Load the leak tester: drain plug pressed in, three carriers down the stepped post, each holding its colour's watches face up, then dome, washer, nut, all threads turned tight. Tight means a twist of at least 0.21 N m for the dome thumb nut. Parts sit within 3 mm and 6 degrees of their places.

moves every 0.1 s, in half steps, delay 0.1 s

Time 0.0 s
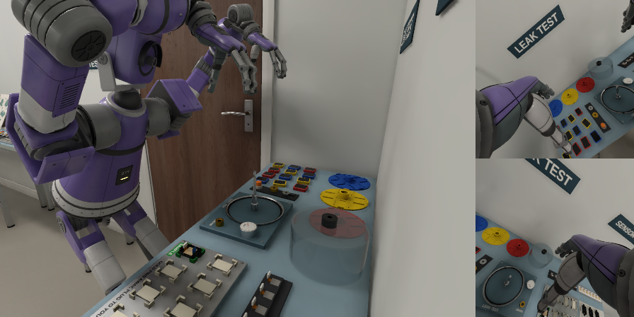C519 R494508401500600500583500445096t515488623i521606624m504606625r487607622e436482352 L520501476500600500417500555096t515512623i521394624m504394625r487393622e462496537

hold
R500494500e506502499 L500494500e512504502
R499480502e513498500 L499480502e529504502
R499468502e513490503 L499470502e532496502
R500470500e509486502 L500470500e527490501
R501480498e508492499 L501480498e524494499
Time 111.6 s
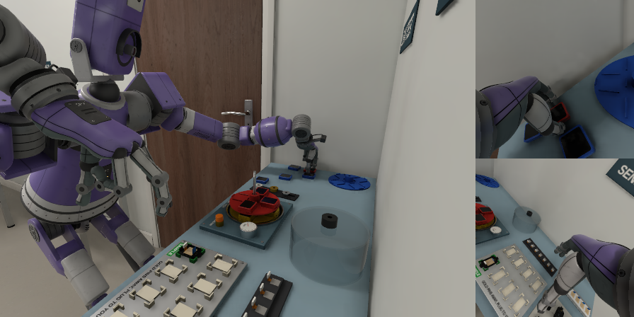C519 R459540326500600500599500486096t515488623i524605624m506606625r490540567e382536300 L571595498500600500448500414035t515480625i523429626m507430626r490460566e488560501

L500492497t500495499i500502499m500503499
L497480495500506500500t501489498i500503499m500506498r500500498
L484452482500520500500t501482496i499505498m499508498r500500497
L470428471500536500500r500500497
L458416459500550500500i499507498m499509497r500500497
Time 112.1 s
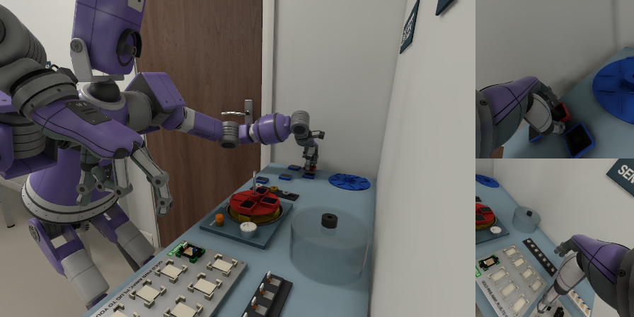C519 R459540326500600500599500486096t515488623i524605624m506606625r490540567e382536300 L569587495500600501439501421033t515479624i523430625m506431625r490460563e486558506

L452412448500558500500t501485497m500509497r500500497
L447414445499562502500r500500497e477462548
L447424445500564503500e479462542
L447446445500566503500r500499497
L450474444499564502500
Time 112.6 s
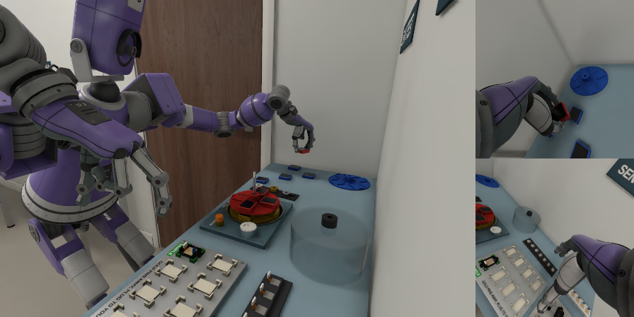C519 R459540326500600500599500486096t515488623i524605624m506606625r490540567e382536299 L556565480501600501406501466033t516479624i523431625m506431625r490459559e479549517

L448490443499564502500
L447496445499564502500r500499498
L448500446499564502500
L448502443499564502500
L450500444499562502500
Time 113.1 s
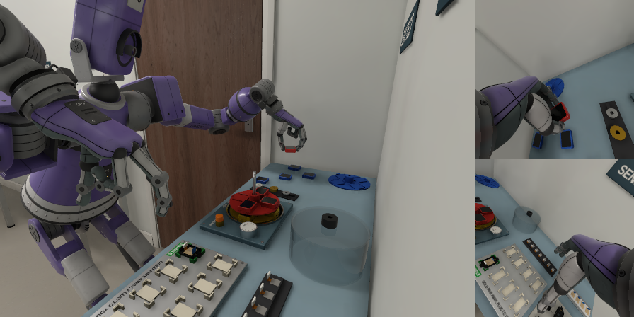C519 R459540326500600500599500486096t515488623i524605624m506606625r490540567e382536299 L541563465501600501403500526033t516479624i523431625m506431625r490458556e474550521

L448500446499562502500
L447500445497564500500
L448500446499564502500
L450500444499564502500e513506487
L450500444499564502500e519506482
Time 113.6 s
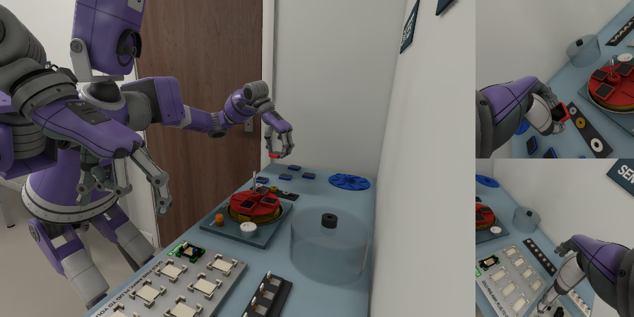C519 R459540326500600500599500486096t515488623i524605624m506606625r490540567e382536299 L529563451501600500430500572033t516479624i523431625m506431625r490458556e474552521

L450500444500562500500e523506477
L448500446500562500500
L448500446499562502500
L448500443499564502500
L451502446499562502500
